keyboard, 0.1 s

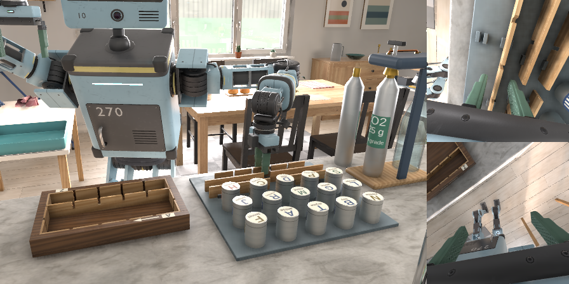R -523 115 991, 0 100 0, -100 0 3, 110. L 157 461 1004, 0 100 1, 32 1 -95, 36. Base. Camera 505, 0 35 94, 100 -1 0

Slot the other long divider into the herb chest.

L> f1
